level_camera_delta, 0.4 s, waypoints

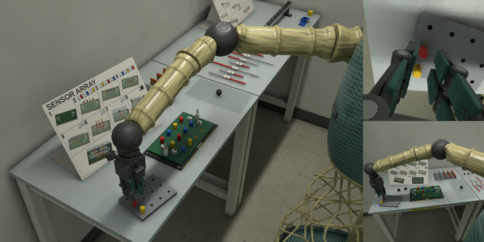R -142 968 818, 1 100 0, 69 0 72, 24. Camera 1058, 1 64 77, 100 -1 0

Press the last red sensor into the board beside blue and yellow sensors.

R500503500500500501500
